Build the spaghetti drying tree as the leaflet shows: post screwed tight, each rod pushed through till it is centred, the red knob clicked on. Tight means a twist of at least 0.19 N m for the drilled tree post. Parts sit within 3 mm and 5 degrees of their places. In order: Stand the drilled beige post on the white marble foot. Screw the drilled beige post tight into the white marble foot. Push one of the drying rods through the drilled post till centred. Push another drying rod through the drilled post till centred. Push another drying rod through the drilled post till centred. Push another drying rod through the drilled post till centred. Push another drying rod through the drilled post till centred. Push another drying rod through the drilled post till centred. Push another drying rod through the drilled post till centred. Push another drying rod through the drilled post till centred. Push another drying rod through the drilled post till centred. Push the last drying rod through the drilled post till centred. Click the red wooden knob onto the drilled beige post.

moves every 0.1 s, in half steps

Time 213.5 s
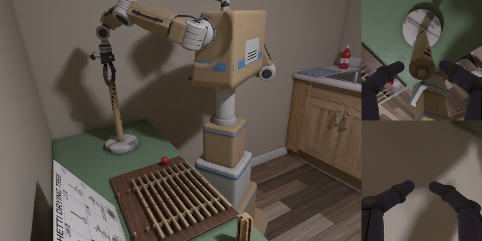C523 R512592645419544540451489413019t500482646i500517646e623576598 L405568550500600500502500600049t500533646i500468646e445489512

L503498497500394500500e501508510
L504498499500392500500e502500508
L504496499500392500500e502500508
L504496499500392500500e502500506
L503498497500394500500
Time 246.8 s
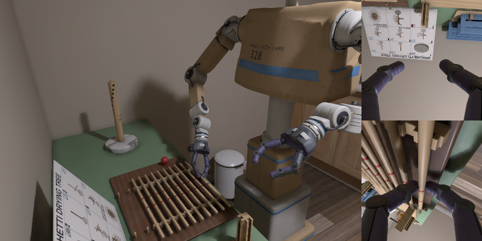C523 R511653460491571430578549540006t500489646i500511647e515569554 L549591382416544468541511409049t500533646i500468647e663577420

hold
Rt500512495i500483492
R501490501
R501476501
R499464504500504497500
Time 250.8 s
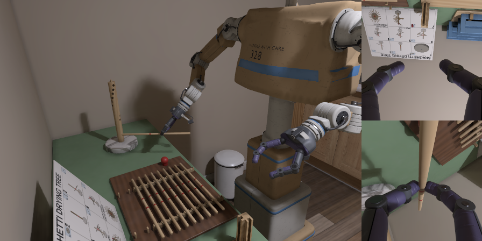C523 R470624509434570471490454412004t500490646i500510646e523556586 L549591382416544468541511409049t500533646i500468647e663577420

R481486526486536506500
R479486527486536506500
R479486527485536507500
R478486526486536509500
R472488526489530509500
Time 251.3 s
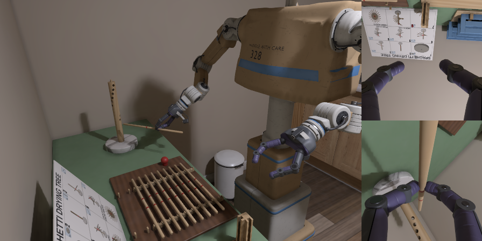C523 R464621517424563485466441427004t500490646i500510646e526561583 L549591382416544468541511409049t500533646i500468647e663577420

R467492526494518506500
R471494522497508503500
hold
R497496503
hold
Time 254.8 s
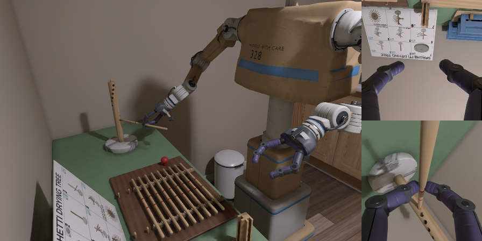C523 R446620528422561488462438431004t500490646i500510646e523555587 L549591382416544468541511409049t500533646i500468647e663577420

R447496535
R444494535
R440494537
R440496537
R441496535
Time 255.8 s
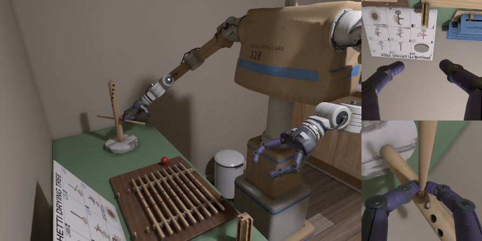C523 R417620545422562487462438431004t500490646i500510646e515552582 L549591382416544468541511409049t500533646i500468647e663577420

R486496509
R494496503
hold
hold
hold
Rt500506498i500492497
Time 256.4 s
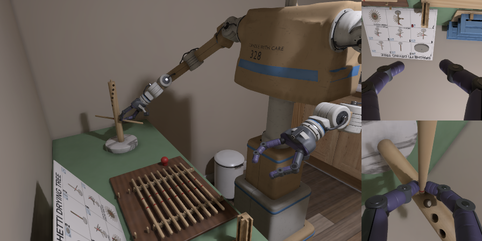C523 R414620546422562487462438431004t500490646i500510646e514552581 L549591382416544468541511409049t500533646i500468647e663577420

Rt500501500i500499500
Rt500498500i500502500
Rt500496500i500504500
Rt500494499i500506499
R503496500t500494500
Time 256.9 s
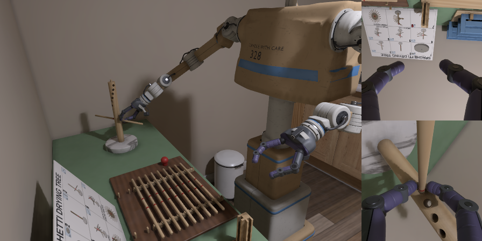C523 R414620546422562488462438431015t500484646i500515646e514552581 L549591382416544468541511409049t500533646i500468647e663577420

Rt500496500i500503500
Rt500499500
R507488504
R514476511
R523462519
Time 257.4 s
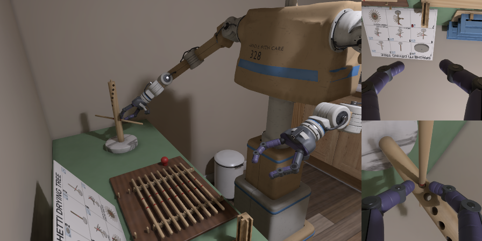C523 R416617548422562488462438431019t500482646i500517646e514550583 L549591382416544468541511409049t500533646i500468647e663577420

R534450525
R533454521
R519474510
hold
hold
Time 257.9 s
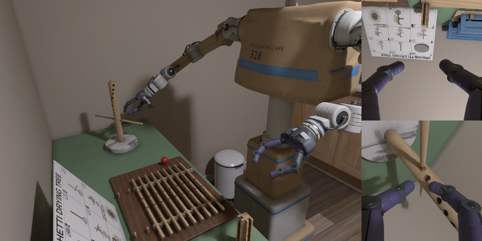C523 R421611551422562488462438431019t500482646i500517646e517543591 L549591382416544468541511409049t500533646i500468647e663577420

hold
hold
E498500
E481498
R504496498 E452494
E419489
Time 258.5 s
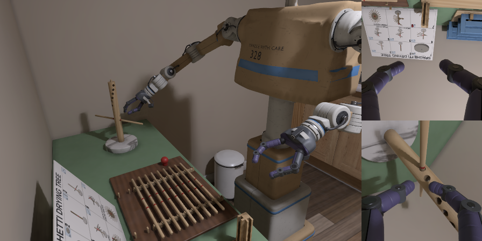C523 R421611551422562487462438431019t500482646i500517646e517543591 L549591382416544468541511409049t500533646i500468647e663577420

E397486
E394486
E411489
E443493
hold
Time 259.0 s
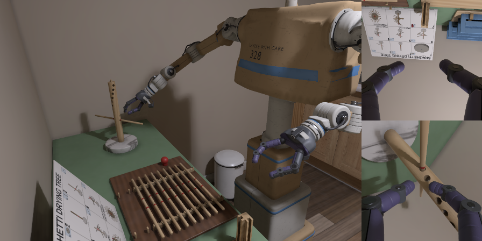C523 R421611551422562488462438431019t500482646i500517646e517543591 L549591382416544468541511409049t500533646i500468647e663577420

hold
hold
hold
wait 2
R516484477507486497500
R531472455513472494500
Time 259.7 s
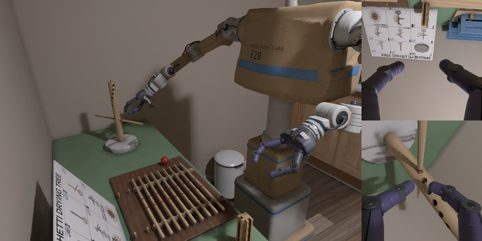C523 R423609548424563485466441427019t500482646i500517646e517542592 L549591382416544468541511409049t500533646i500468647e663577420

R538470446516466493500
R540476446516464493500
R540482448515464495500
R540486448515464497500
R542490449515464497500
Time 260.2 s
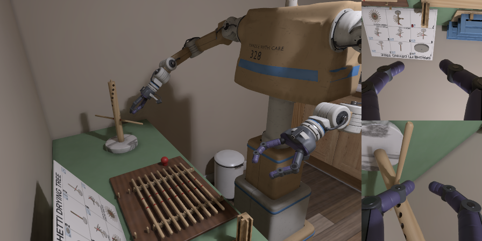C523 R433605534434569471489453412019t500482646i500517646e516536593 L549591382416544468541511409049t500533646i500468647e663577420

R542492451515464497500
R541492453517464497500
R541494453516466499500
R541498453516464501500
R543500455516464501500
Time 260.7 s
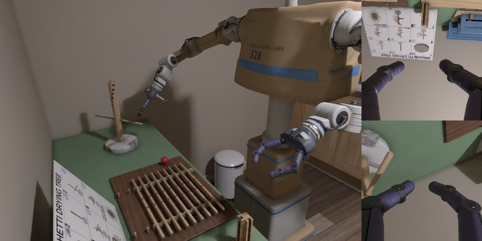C523 R443605522445575463519467407019t500482646i500517646e514536592 L549591382416544468541511409049t500533646i500468647e663577420

R542500459516466503500
R540500459514466503500
R542504459513464504500
R542506459515464507500
R542508461515466507500
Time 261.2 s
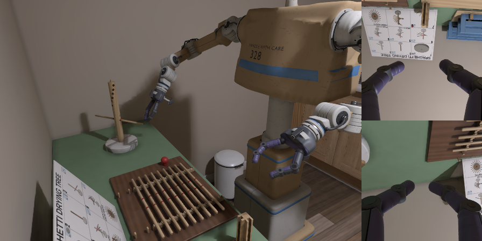C523 R454606511454578457548481414019t500482646i500517646e512538589 L549591382416544468541511409049t500533646i500468647e663577420

R542508461513466506500
R542508461513464508500
R539510462513464508500
R542512461512464510500
R541514463512466512500
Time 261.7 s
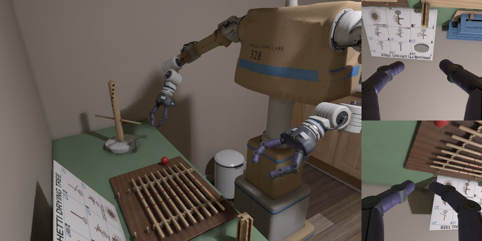C523 R464610501462580453574495433019t500482646i500517646e511542585 L549591382416544468541511409049t500533646i500468647e663577420

R541516463510466512500
R541518463510466512500
R539518464508466512500
R541520465508464514500
R541520465508464514500
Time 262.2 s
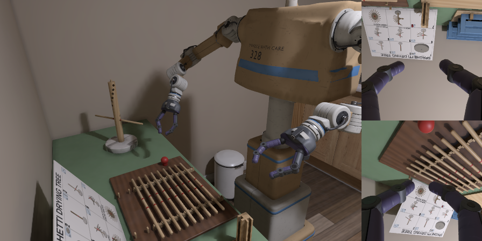C523 R474616491469580449591510460019t500482646i500517646e510548581 L549591382416544468541511409049t500533646i500468647e663577420

R543522465506466513500
R541524465505466515500e501518484
R541528465505466517500
R541528465503466517500
R543530465501464514500
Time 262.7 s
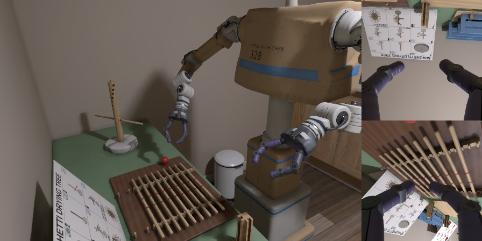C523 R485623482475578443597524490019t500482646i500517646e511553576 L549591382416544468541511409049t500533646i500468647e663577420

R543530465501466514500
R543532465499466516500
R545536465499464516500
R545538467497466516500
R547542466497466518500
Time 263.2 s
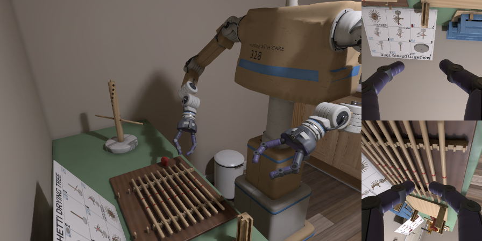C523 R496633472483575436590537520019t500482646i500517646e514560571 L549591382416544468541511409049t500533646i500468647e663577420

R547546468495466517500
R547550468495466515500
R544550469496468513500
R530532481496478509500
hold
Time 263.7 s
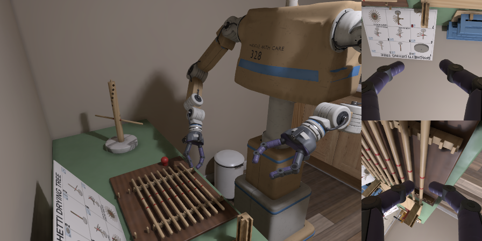C523 R506645466492571430578548540019t500482646i500517646e517567564 L549591382416544468541511409049t500533646i500468647e663577420

R502498500
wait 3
R500498500
hold
hold
R502498500
hold
hold
R501516484
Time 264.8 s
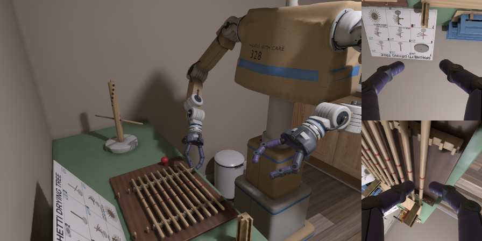C523 R505645465492571430578548540019t500482646i500517646e517567564 L549591382416544468541511409049t500533646i500468647e663577420

R500532467
R498532465
R498522475
R501518482
R501514486
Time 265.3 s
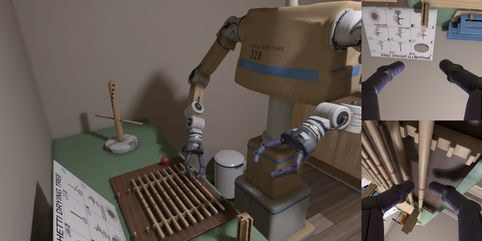C523 R505653458492571430578548540019t500482646i500517646e519572554 L549591382416544468541511409049t500533646i500468647e663577420

R502508490
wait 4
R500498502
hold
hold
R502498502
hold
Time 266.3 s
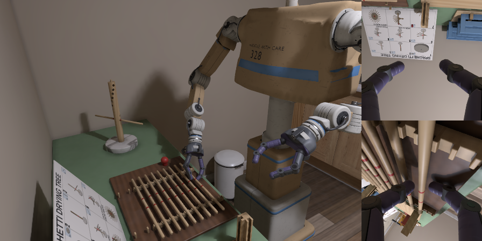C523 R505654457492571430578548540019t500482646i500517646e519572552 L549591382416544468541511409049t500533646i500468647e663577420

hold
hold
R502496500
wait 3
Rt500504500i500496500
hold
Rt500504500i500496500
Rt500504500i500496500
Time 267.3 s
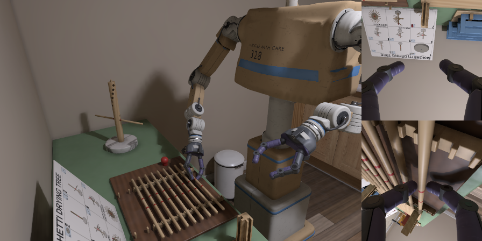C523 R505653457492571430578548540011t500486646i500514646e519572552 L549591382416544468541511409049t500533646i500468647e663577420

Rt500504500i500496500
Rt500504500i500496500
Rt500501500i500499500
Rt500504498i500493497
Rt500509496i500486494
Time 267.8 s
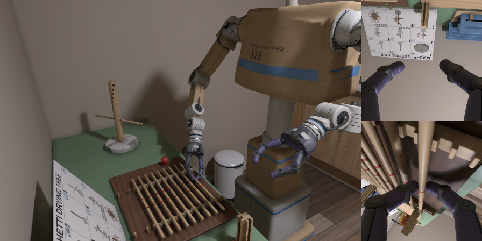C523 R505653457492571430578548540006t500489646i500511646e519572552 L549591382416544468541511409049t500533646i500468647e663577420

Rt500512495i500483492
Rt500511495
Rt500512495i500483492
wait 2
R502482502t500511495
R499466504
R494450511500506498500
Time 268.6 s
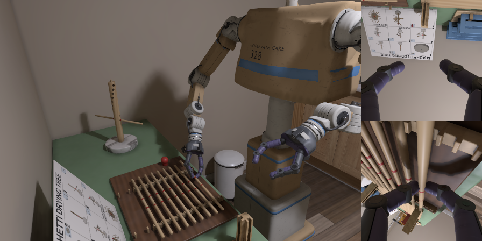C523 R505650457492571430578548540004t500490646i500510646e518571554 L549591382416544468541511409049t500533646i500468647e663577420

R486442522501512494500
R475440534502522488500
R470442541505530485500
R469448547505534483500
R469454549503534482500
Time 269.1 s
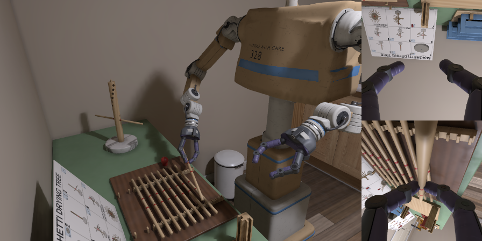C523 R498636466485574435589538523004t500490646i500510646e515565565 L549591382416544468541511409049t500533646i500468647e663577420

R471460550501534482500
R475462550502536480500
R479464549500536480500
R479466547499534482500
R482468545497534483500
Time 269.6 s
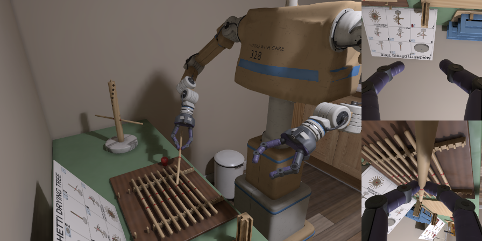C523 R491627480478578441597522494004t500490646i500510646e514558575 L549591382416544468541511409049t500533646i500468647e663577420

R482468545497534483500t500510496i500486494
R484472546495534481500t500509496i500487495
R486472544495536481500t500508497i500489496
R488474543493536482500t500506497i500491496
R489474541493534484500t500508497i500489495
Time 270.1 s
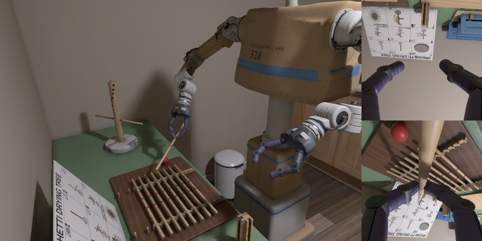C523 R486620492473580446592506462004t500490646i500510646e515550584 L549591382416544468541511409049t500533646i500468647e663577420

R489478541491534484500t500506497i500490496
R489478539491534484500t500505498i500493497
R491480539488534486500
R489478539488534488500
R491482537488534488500
